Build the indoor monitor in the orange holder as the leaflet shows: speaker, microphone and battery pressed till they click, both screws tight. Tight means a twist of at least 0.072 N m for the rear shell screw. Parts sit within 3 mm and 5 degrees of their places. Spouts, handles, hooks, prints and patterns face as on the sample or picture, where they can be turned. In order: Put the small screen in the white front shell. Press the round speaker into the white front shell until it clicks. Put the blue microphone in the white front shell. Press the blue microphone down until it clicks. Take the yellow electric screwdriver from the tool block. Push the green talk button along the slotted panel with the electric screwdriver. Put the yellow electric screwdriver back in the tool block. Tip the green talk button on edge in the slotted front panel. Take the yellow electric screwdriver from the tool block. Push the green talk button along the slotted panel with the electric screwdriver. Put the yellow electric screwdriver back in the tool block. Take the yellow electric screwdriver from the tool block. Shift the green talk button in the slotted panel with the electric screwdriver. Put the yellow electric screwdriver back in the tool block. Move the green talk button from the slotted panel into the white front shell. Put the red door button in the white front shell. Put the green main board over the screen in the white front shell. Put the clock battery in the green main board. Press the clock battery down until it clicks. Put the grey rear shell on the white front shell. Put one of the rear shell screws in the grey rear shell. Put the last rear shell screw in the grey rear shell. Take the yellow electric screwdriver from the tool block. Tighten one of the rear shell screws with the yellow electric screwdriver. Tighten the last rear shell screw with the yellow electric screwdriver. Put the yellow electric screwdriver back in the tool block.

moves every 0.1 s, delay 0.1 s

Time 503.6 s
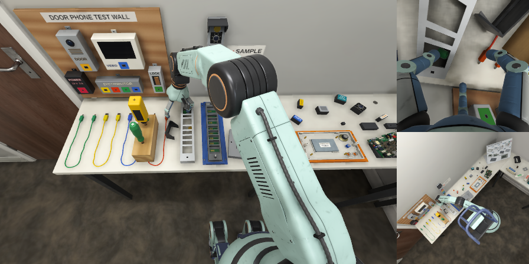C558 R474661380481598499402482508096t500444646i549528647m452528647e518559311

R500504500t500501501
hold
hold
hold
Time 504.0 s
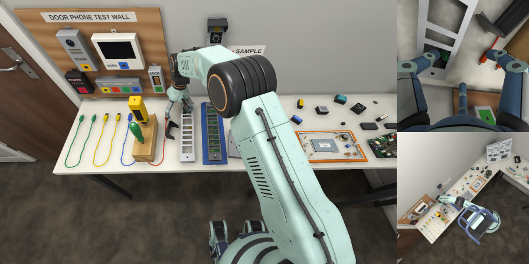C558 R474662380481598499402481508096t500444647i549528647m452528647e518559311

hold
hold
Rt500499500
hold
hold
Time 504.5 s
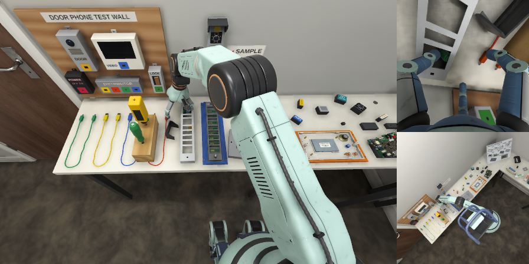C558 R474662380481598499402481508096t500444647i549528647m452528647e518559312

R500501500
hold
R499501500
R499501500
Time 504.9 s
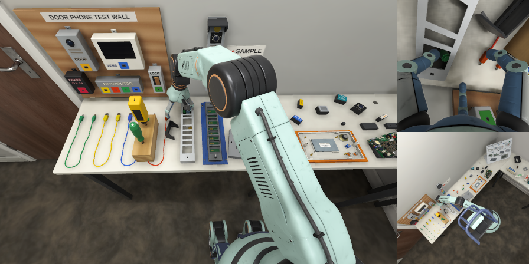C558 R474662380481598499402481508096t500444647i549528647m452528647e518559312

hold
R500501500
hold
R501501500
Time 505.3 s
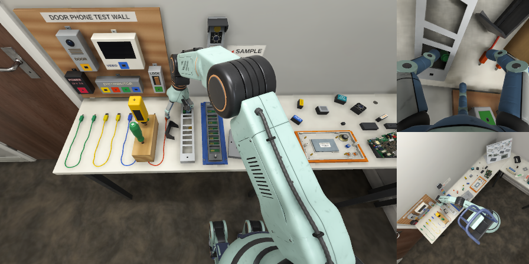C558 R474663380481598499402481508096t500444647i549528647m452528647e518559312

R501500500
R501499500
R501499500
R502499500
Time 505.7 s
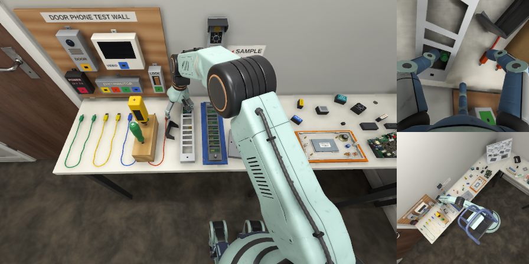C558 R474663380481598499402481508096t500444647i549528647m452528647e518559312

R502499500
R502498500
R501497500
R501496500
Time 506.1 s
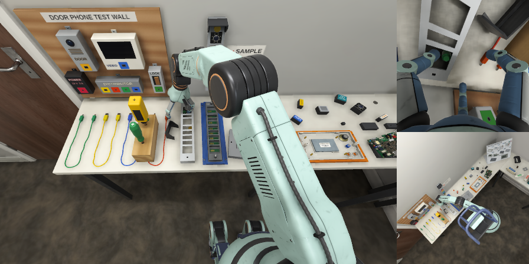C558 R475662380481598499402481508096t500444647i549528647m452528647e519558312

R501495500
R501494500
R500493500
R499493500
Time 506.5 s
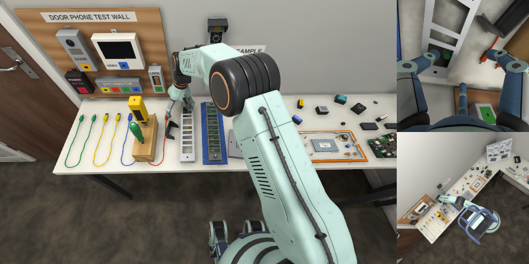C558 R475660380481598499402481508096t500444647i549528647m452528647e519557311

R497494500
R497496500
R498498500
hold
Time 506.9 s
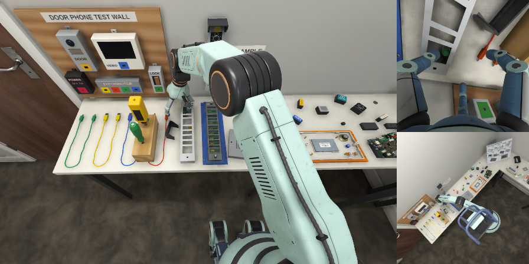C558 R474657380481598499402481508096t500444647i549528647m452528647e519556311

hold
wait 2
R495501500
R491501499
R491502499
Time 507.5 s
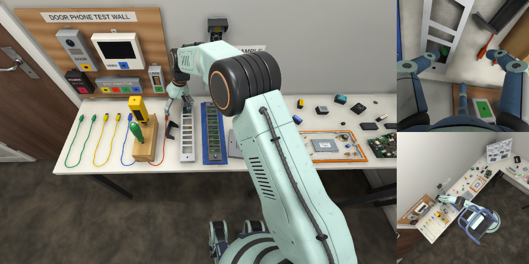C558 R473658380481598499402481508096t500444647i549528647m452528647e518557311

R494502500
R497503500
hold
R500502500
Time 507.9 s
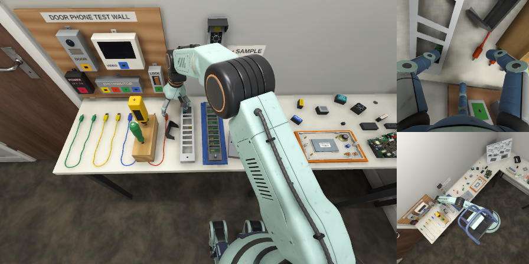C558 R470659380481598499402481508096t500444647i549528647m452528647e517558311

hold
hold
R501500500
R502500500
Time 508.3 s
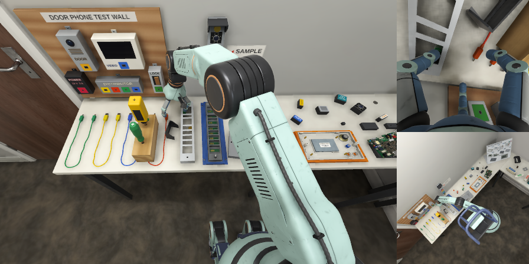C558 R470659380481598499402481508096t500444647i549528647m452528647e517558311

R503500500
hold
R500499500
R499498500
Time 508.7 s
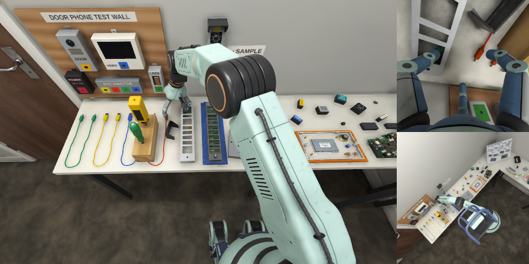C558 R471659380481598499402481508096t500444647i549528647m452528647e517558311

hold
R498500500
hold
R499501500
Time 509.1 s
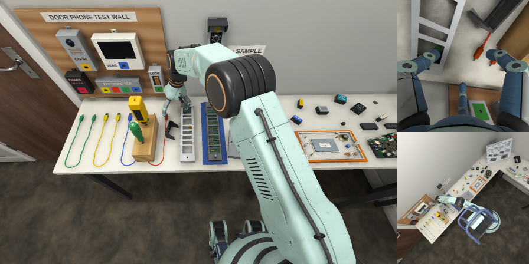C558 R471659380481598499402481508096t500444647i549528647m452528647e517558311

R500501500
hold
R501501500
R502501500
R503501500
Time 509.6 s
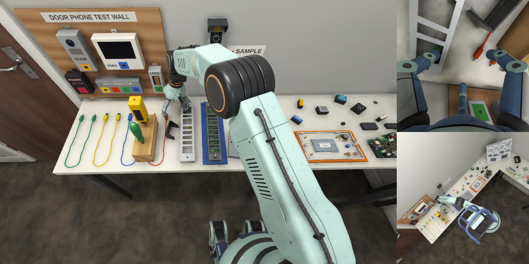C558 R471659380481598499402481508096t500444647i549528647m452528647e517558311

R504501500
R503501500
R502501501
hold
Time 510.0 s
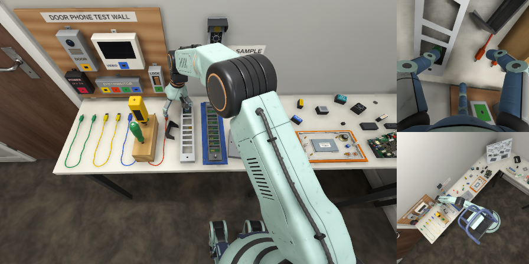C558 R472659380481598499402481508096t500444647i549528647m452528647e518558311

hold
hold
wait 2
R501501500
R502501501
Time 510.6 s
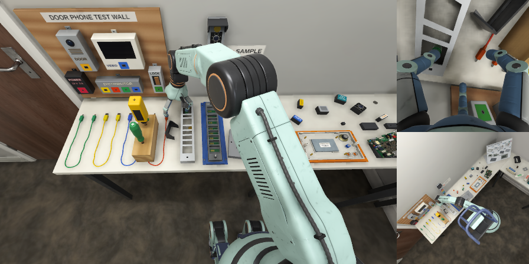C558 R473659380481598499402482508096t500444647i549528647m452528647e518558311

R502500501
R502500501
R502501501
hold
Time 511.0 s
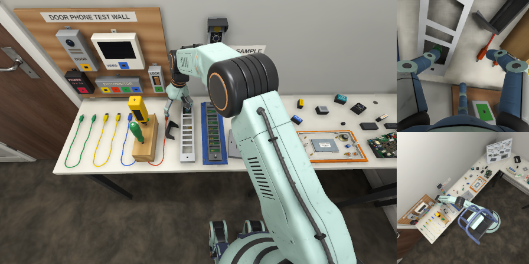C558 R473659380481598499402481508096t500444647i549528647m452528647e518558311

R500500500
hold
R500499500
R500498500
R500497500
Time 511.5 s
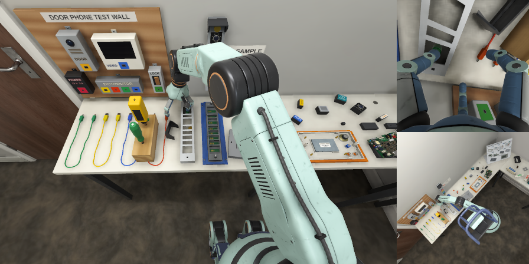C558 R474659380481598499402481508096t500444647i549528647m452528647e519557311

R500495500
R500494500
R499494501500501500500
R499495502500502500500
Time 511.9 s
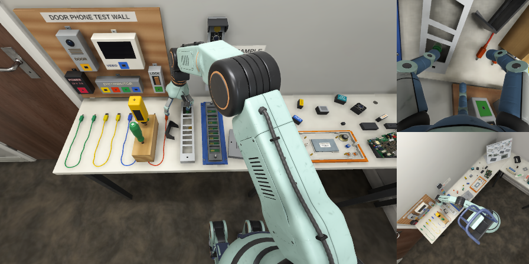C558 R474657380481598499402481508096t500444647i549528647m452528647e519556311

R499497502
hold
hold
hold
